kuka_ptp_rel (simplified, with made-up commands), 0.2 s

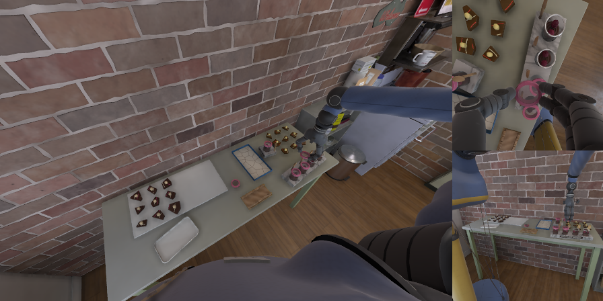R joints 98 73 -119 104 -69 -3 -95, 624 -598 163, 0 0 -100, -82 -57 0, 43, tips 0 -34 176, 15 30 177, -15 33 178. Torso joints 916. Base. Camera 131 -26 878, 64 -12 -76, -19 -98 -1

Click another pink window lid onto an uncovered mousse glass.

PTP_REL {A1 -1.04, A2 0.94, A3 -1.00, A4 -4.56, A5 2.07, A6 0.96, A7 -5.27}
GRIP(28.2)
SET_torso({t1 0.9})
